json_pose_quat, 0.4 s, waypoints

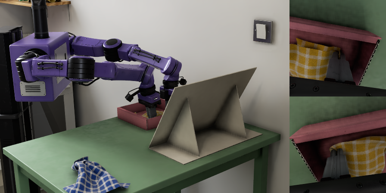R 536 -121 22, 13 12 -98, -67 74 1, 2. L 606 -58 22, -4 -3 -100, 67 -74 0, 3. Base. Camera 690 -2007 685, -9 95 -28, 100 9 -3
{"right": {"position": [0.536, -0.121, 0.022], "rotation": [0.082, -0.360, 0.929, 0.035], "gripper": 0.002}, "left": {"position": [0.606, -0.058, 0.022], "rotation": [0.009, 0.933, 0.359, -0.023], "gripper": 0.003}, "base": [0.000, 0.000, 0.000]}

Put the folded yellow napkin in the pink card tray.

{"right": {"position": [0.537, -0.122, 0.021], "rotation": [0.080, -0.360, 0.929, 0.032], "gripper": 0.016}, "left": {"position": [0.608, -0.058, 0.020], "gripper": 0.016}}
